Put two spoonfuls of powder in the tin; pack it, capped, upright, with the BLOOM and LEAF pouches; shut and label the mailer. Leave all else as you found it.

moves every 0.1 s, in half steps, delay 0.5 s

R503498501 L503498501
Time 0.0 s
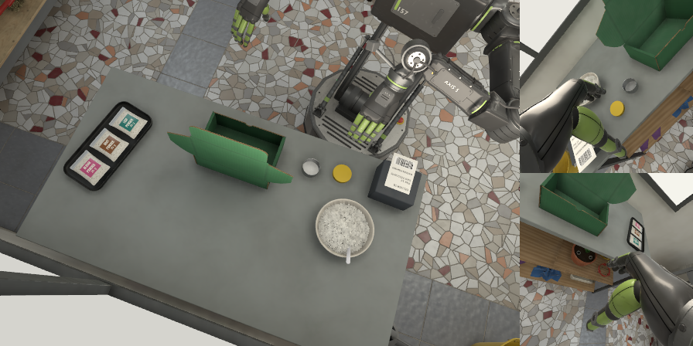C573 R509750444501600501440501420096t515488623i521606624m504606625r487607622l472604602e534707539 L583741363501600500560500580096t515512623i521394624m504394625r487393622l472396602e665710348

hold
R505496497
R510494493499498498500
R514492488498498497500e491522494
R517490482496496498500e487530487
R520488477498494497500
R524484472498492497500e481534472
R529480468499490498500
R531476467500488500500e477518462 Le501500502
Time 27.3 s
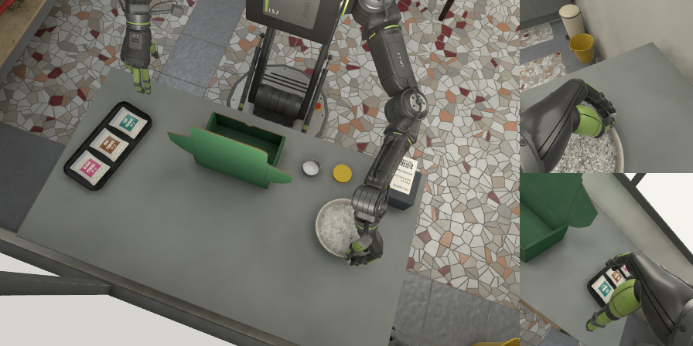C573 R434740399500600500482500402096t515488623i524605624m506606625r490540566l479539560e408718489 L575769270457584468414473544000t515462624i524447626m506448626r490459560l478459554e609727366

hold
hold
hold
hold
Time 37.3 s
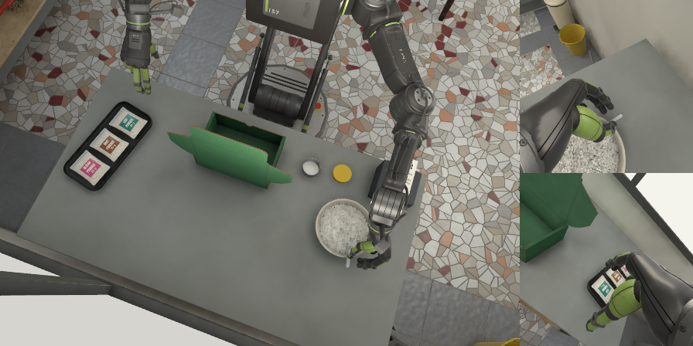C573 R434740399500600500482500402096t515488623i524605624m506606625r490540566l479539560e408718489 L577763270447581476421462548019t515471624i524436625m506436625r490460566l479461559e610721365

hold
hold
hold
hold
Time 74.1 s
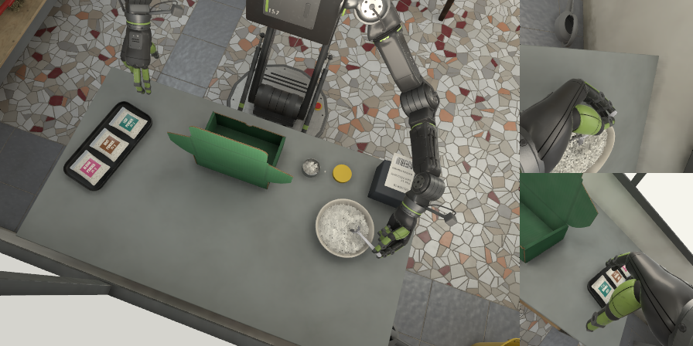C573 R434740399500600500482500402096t515488623i524605624m506606625r490540566l479539560e408718488 L593767275417511445464415538000t515461625i524446626m505448625r490457556l478458551e632754387

hold
hold
hold
hold
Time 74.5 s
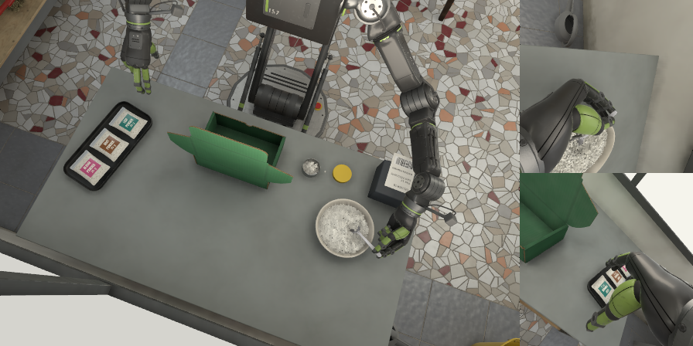C573 R434740399500600500482500402096t515488623i524605624m506606625r490540566l479539560e408718488 L593767275417511445464415538000t515461625i524446626m506448625r490457556l478458551e632754387

hold
hold
hold
hold
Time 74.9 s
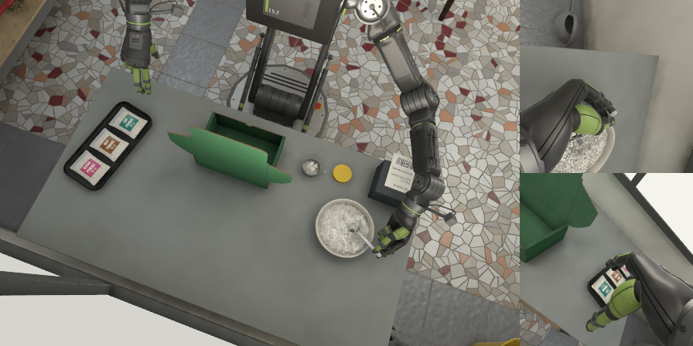C573 R434740399500600500482500402096t515488623i524605624m506606625r490540566l479539560e408718488 L593767275417511445464415537000t515461625i524446626m506448625r490457556l478458551e632754387

hold
hold
hold
hold
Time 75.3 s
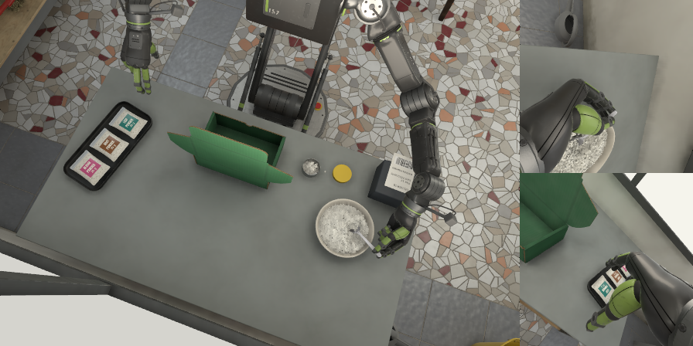C573 R434740399500600500482500402096t515488623i524605624m506606625r490540566l479539560e408718488 L593767275417511445464415537000t515461625i524446626m506448625r490457556l478458551e632754387

hold
hold
hold
hold
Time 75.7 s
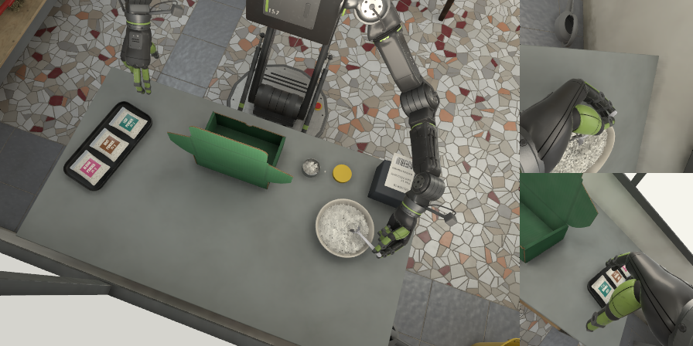C573 R434740399500600500482500402096t515488623i524605624m506606625r490540566l479539560e408718488 L593767275417511445464415537000t515461625i524446626m506448625r490457556l478458551e632754387

hold
R472516473500502500500t500502501i500497501m500498500 Lt499489496m500505497
R442532443500506500500t500512501i500485501m500488500 L502496503t499495499i500502500m500502499
R429542430500508500500t500511501 L513496508t500501500i500499500m500499500
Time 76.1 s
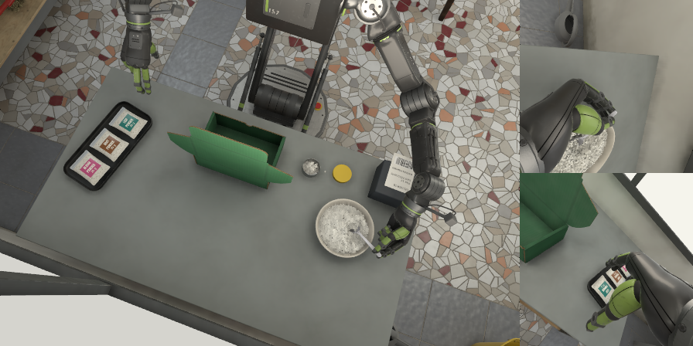C573 R434740399500600500482500402096t515488623i524605624m506606625r490540566l479539560e408718488 L593767275417511445464415537000t515461625i524446626m506448625r490457556l478458551e632754387

R429540430498508501500t500514501i500489500m500488500 L526494517
R431540430498506501500t500511500m500488500 L532480522t500503500i500497500m500497500
R433538432498508501500t500512501i500495500m500494500r500501499l500500499 L531462525t500504500i500495500m500495500r500500501
R433540432498512501500t500504500i500496500m500497500r500501500l501500500 L529444521t500516499i500484500m500483500r500501502l500500503
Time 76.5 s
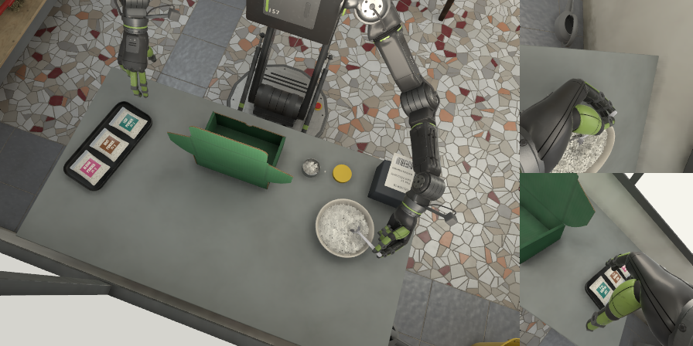C573 R430742395500600500481500402096t515489623i524604625m506605625r490540566l479539560e408719487 L593767276417511445464415538000t515461625i524446626m506448625r490457556l478458551e632754387

R430542432498516501500t500501500i499500500m500499500 L525436519499502498500t500526499i500474499m500474500r500502506l500501504
R429540430499520503500t501517498i499493500m500490499r500500499l500500499e515514432 L512454518494512492500t500533499i499472500m500470500r500501504l501503504
R430540429499524503500t500499500i500499500m500499500r500499500l500499500e518508427 L500484517489522483500i500477499m500475499r500502506l501502505
R431540430498528501500t500515499i500490500m500492499r500500498l500500499 L494500516485526478500r500501505l501500503
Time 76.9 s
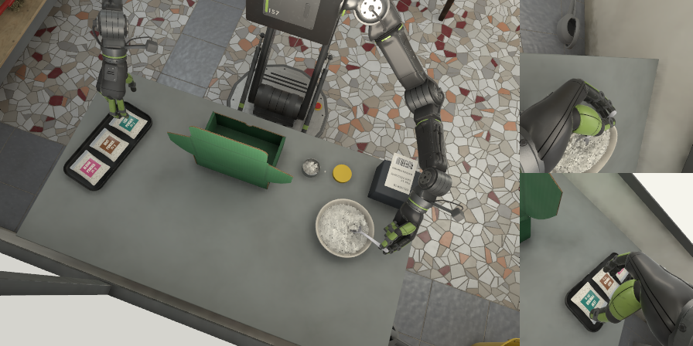C573 R415751379501600500476500403069t515505625i524590626m506589625r490540566l479539560e408724477 L598765279417511445464415537004t515463625i524443626m506446626r490457556l478458551e636753389

R431540430498528501500t499491500i501502500m500503500r500500501l500500501 L494502516484526477500t500504500l500499503
R433536432498526501500 L494500516485526478500i500498500m500498500l500500502
R439534438499524503500 L494500516487526480500r500500501
R459522460499518503500 L494498516487526480500
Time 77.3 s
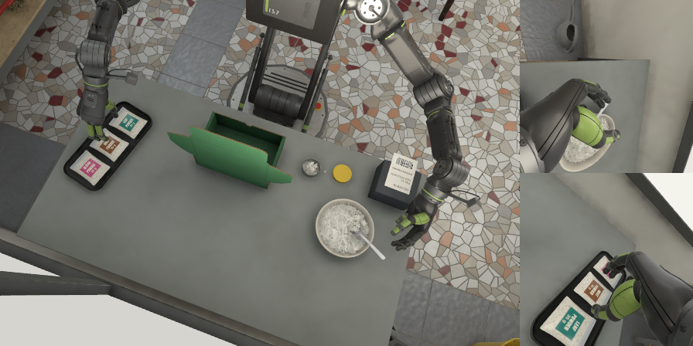C573 R400760364500600500464501407053t516516624i523584626m506583625r490541566l479539559e410728464 L602755283415513449462417542060t515492625i523416626m506417626r490459561l478460555e641749392

R484508484 L492498517485526478500
L493498519484526477500l501500500
L492498520486528476500
L491500518487528477500
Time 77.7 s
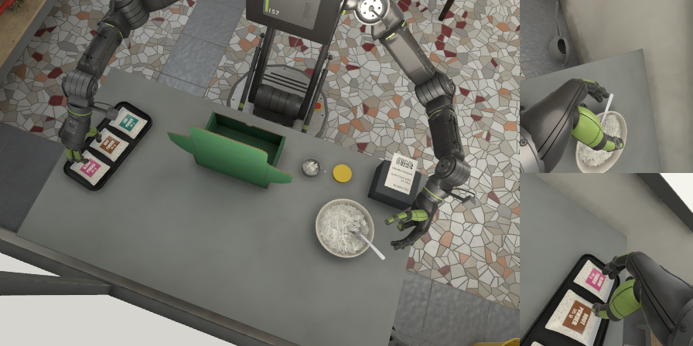C573 R384769348501600500445501416059t515510624i524585626m506584625r491540566l479539560e419729441 L601756287409524466460431560078t515500625i524407625m506406625r490460566l478461559e643748392

L491500516485526478500
L491500516485526478500
L491498518485526478500
L491498518485526478500
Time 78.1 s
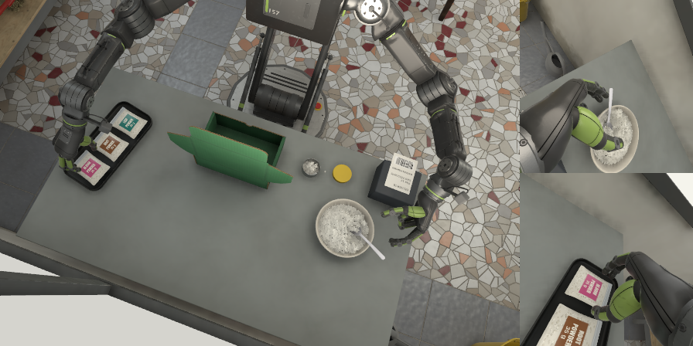C573 R382770346500600500442500418061t515509624i524585626m506585625r491540566l479539560e421729437 L599757290409535479462443573078t515500625i524407625m506406625r490460566l478461559e643747392

L491498518487528477500
L488498518487528477500
L488500518485526478500
L489500519484526477500
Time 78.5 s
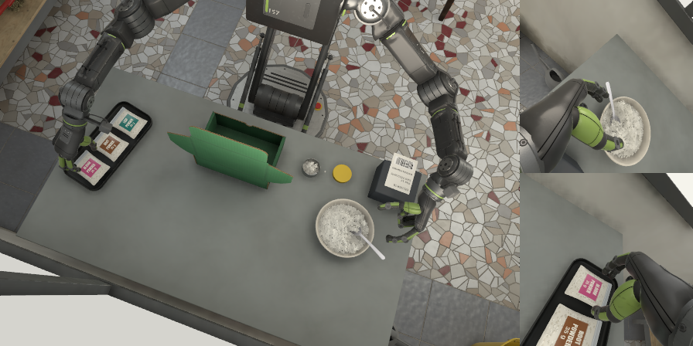C573 R382771345500600500442500418061t515509624i524585626m506585625r491540566l479539560e421729437 L597758294413550495471458586078t515500625i524407625m506406625r490460566l479461559e643746392

L492500520484526477500
L491498518485528478500
L489500519485528478500
L488500518487526477500
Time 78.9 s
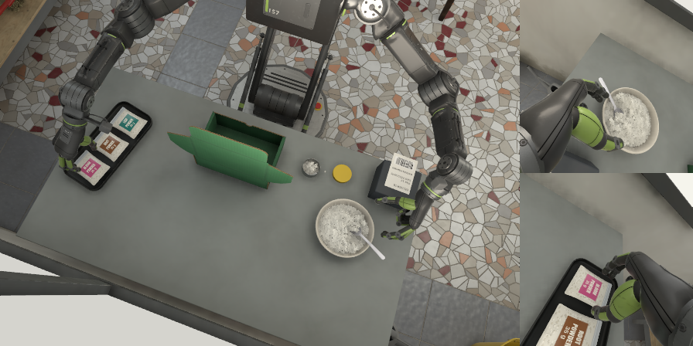C573 R382771345500600500442500419061t515509624i524585626m506585625r491540566l479539560e421729437 L595759298423563505483472594078t515500625i524407625m506406625r490460566l479461559e643744391

R499498503 L489500519487526477500
L489498519485526478500
L487500521485526478500
L487500521485528478500
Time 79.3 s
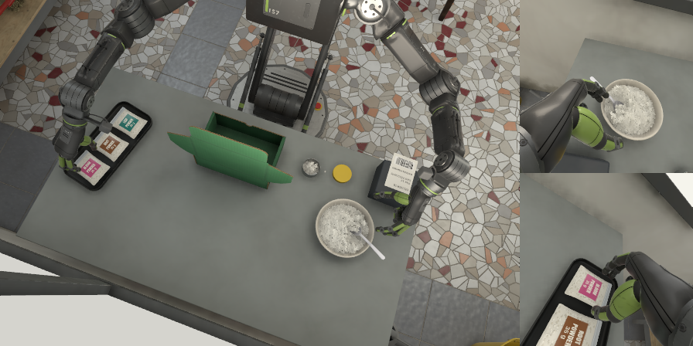C573 R382771345500600500442500419061t515509624i524585626m506585625r491540566l479539560e421729437 L594760302436576512500484599078t515500625i524407625m506406625r490460566l479461559e644743391

L488500522485528478500
L485504532485526478500
L478508546487526477500
L471510561487526477500
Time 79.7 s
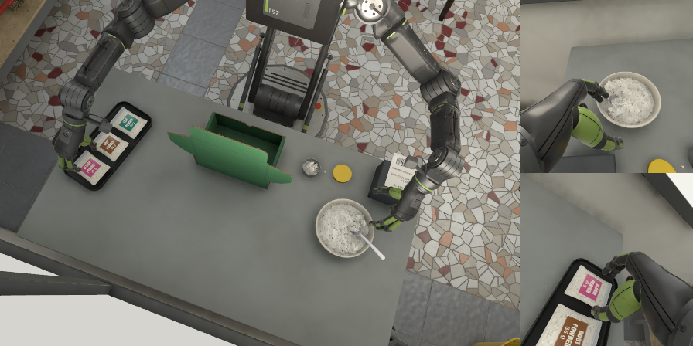C573 R382771345500600500442500419061t515509624i524585626m506585625r491540566l479539560e421729438 L593761305451586514515492599078t515500625i524407625m506406625r490460566l479461559e644743391

L468514570485528478500
L467516576485528478500e528482527
L467516576485526478500e527478525
L465516577485526478500
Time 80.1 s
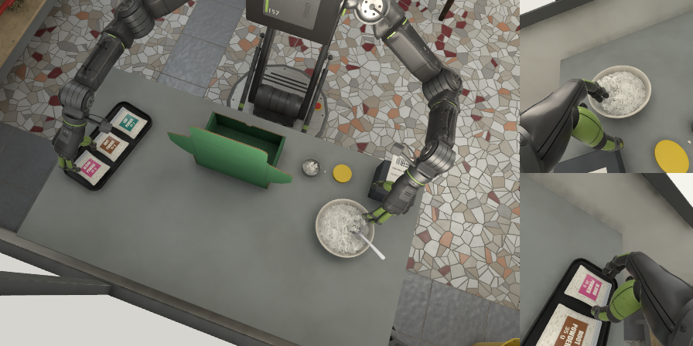C573 R382771345500600500442500419061t515509624i524585626m506585625r491540566l479539560e421729438 L590762311468594513534498594078t515500625i524407625m506406625r490460566l479461559e645742392

L467516576487526477500
L479510551493518486500
L492502520497508495500
hold
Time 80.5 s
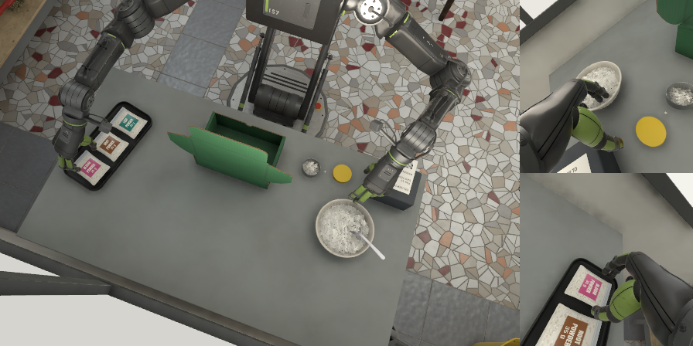C573 R382771346500600500442500419061t515509624i524585626m506585625r491540566l479539560e421729438 L584766326487599507552501585078t515500625i524407625m506406625r490460566l479461559e651739397

hold
L501498502
hold
R498498504
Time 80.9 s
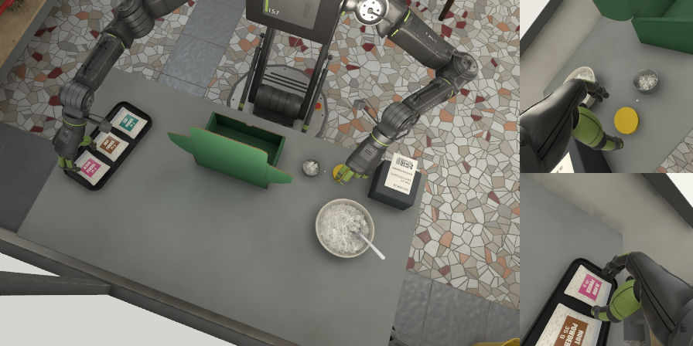C573 R382771346500600500442500419061t515509624i524585626m506585625r491540566l479539560e421729437 L579769338500600500564500576078t515500625i524407625m506406625r490460566l479461559e655736401

hold
hold
hold
hold
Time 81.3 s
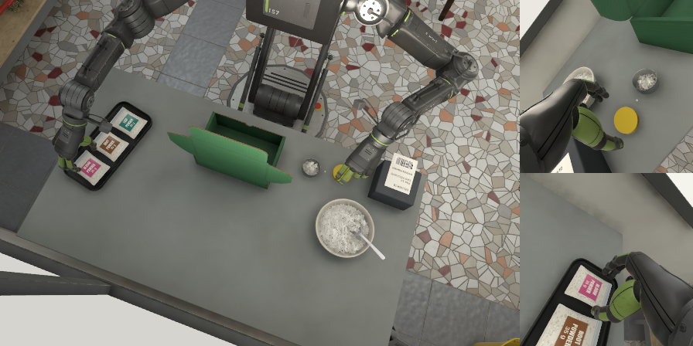C573 R382771345500600500442500418061t515509624i524585626m506585625r491540566l479539560e421729437 L579769338500600500565500576078t515500625i524407625m506406625r490460566l479461559e655736401

hold
hold
hold
L496538505
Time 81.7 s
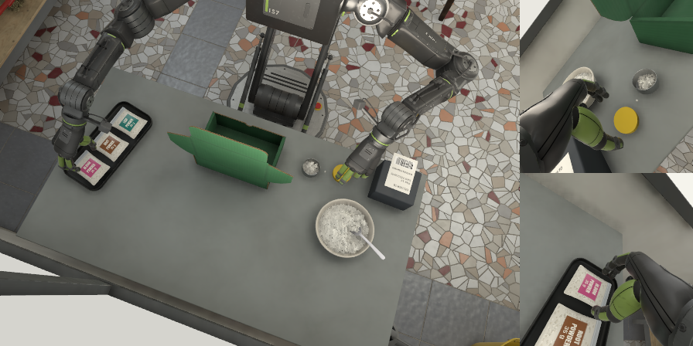C573 R382771346500600500442500419061t515509624i524585626m506585625r491540566l479539560e421729437 L579769338500600500565500576078t515500625i524407625m506406625r490460566l479461559e655736401

L494576506
L496578505
L498554504
L499528503
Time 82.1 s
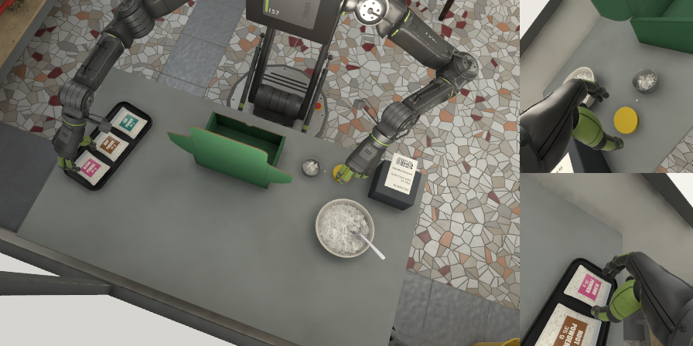C573 R382771346500600500442500419061t515509624i524585626m506585625r491540566l479539560e421729437 L579769338500600500565500576078t515500625i524407625m506406625r490460566l479461559e655736401

hold
hold
Lt500496500i500505500m500505500
hold
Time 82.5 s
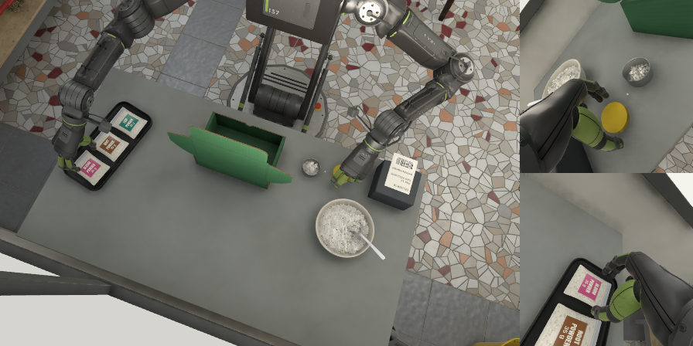C573 R382771346500600500442500419061t515509624i524585626m506585625r491540566l479539560e421729437 L578782338500600500565500576078t515500625i524407625m506406625r490460566l479461559e655739403

Li500505500m500505500
Lt500496500i500505500m500505500
Lt500496500i500505500m500505500
Lt500496500i500505500m500505500
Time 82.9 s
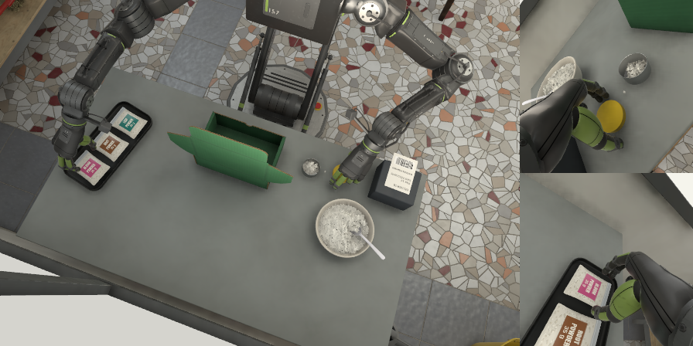C573 R382771346500600500442500419061t515509624i524585626m506585625r491540566l479539560e421729437 L578785339500600500565500576077t515500625i524408625m506407625r490460566l479461559e654740403

Lt500496500i500505500m500505500
Lt500496500i500505500m500505500
Lt500495500i500505500m500505500
Lt500495500i500505500m500505500
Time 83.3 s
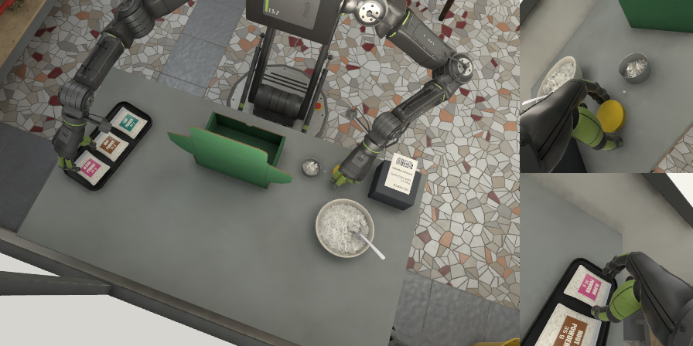C573 R382771346500600500442500419061t515509624i524585626m506585625r491540566l479539560e421729437 L578785339500600500565500576068t515497625i524414625m506413625r490460566l479461559e654740403

Lt500495500i500505500m500505500
Lt500498500i500501500m501500500
Lt500493500i500502500m500501500r500500499l500500499
Lt501491500m500502500r500500497l500500497
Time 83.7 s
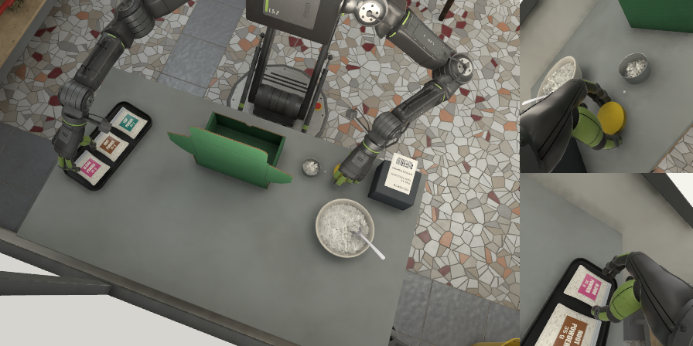C573 R382771346500600500442500419061t515509624i524585626m506585625r491540566l479539560e421729437 L578785339500600500565500576058t515493624i524420625m506420625r490460566l479461559e654740403

Li500503499m500504499
Li499504499r500500497
Lr500500497l501499498
hold
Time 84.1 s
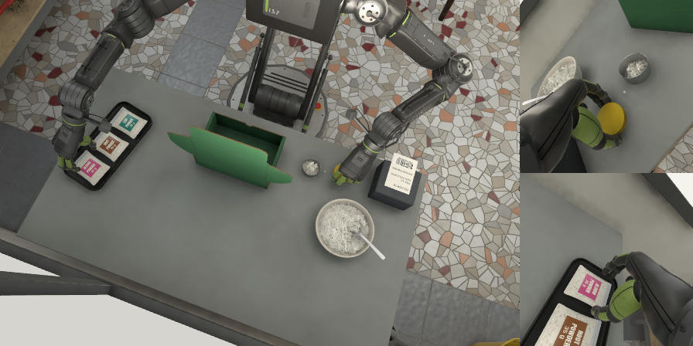C573 R382771346500600500442500419061t515509624i524585626m506585625r491540566l479539560e421729437 L578785338500600500565500576057t515493624i524421626m506421625r490460566l479461559e654740403

Li500504500r500500497l501499498
hold
Lr500499498l500500498
hold
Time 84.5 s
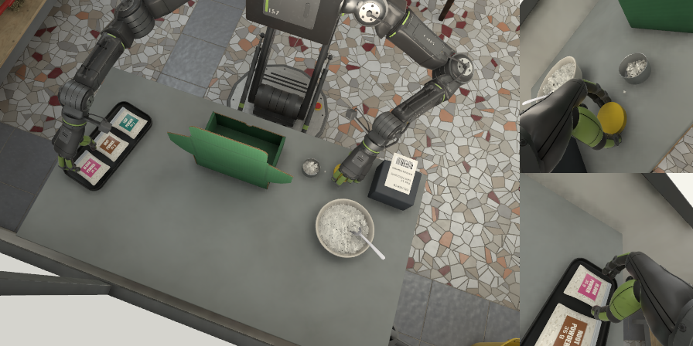C573 R382771346500600500442500419061t515509624i524585626m506585625r491540566l479539560e421729437 L578785338500600500565500576055t515492624i524421625m506421625r490460562l479460556e654740403

hold
Lr500499499l500499499
L499494503t501488499i499506499m500505499r500499498
L499484503t501487499m500506499l500499499
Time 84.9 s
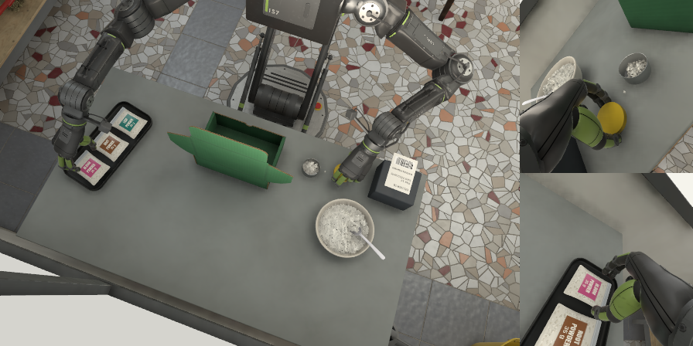C573 R382771346500600500442500419061t515509624i524585626m506585625r491540566l479539560e421729437 L578785338500600500565500576055t515492624i524421625m506421625r490460560l479459554e654740403

L494464502r500499498
L483440504l500500499
L461436510r500499499
L428458515
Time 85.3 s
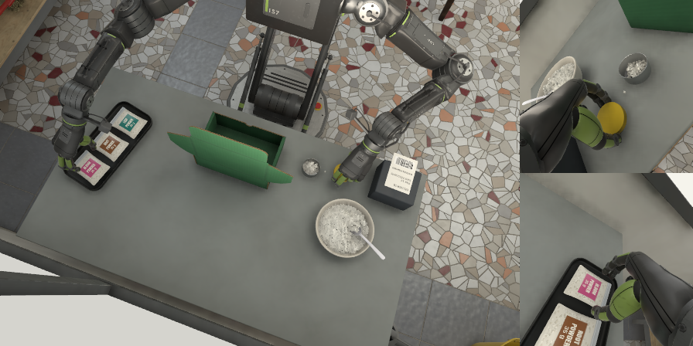C573 R382771346500600500442500419061t515509624i524585626m506585625r491540566l479539560e421729437 L578785339500600500565500576055t515492624i524422625m506421625r490459558l478459553e654740403

L406482518
L399492518
L418492514
L458494509
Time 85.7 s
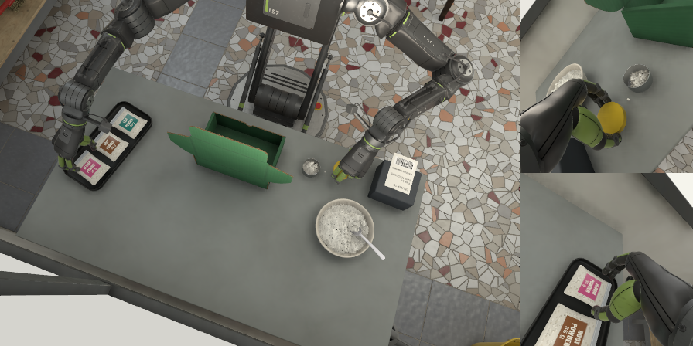C573 R382771346500600500442500419061t515509624i524585626m506585625r491540566l479539560e421729437 L576776339500600500565500576055t515491624i524422625m506422625r490458556l478458551e654739401

hold
hold
hold
hold
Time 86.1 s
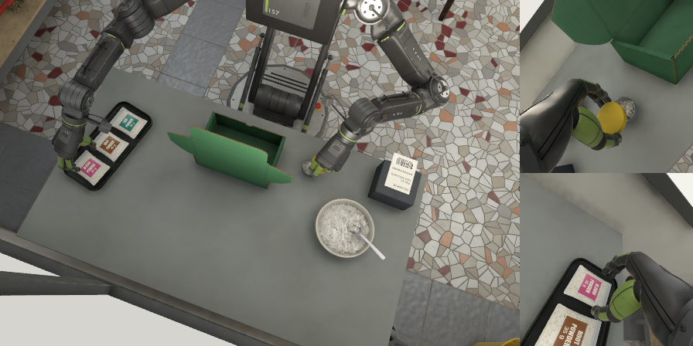C573 R382771346500600500442500419061t515509624i524585626m506585625r491540566l479539560e421729437 L556772342500600500565500576055t515491624i524422625m506421625r490457556l478459551e640749390

hold
R501496502 L500500500
hold
hold
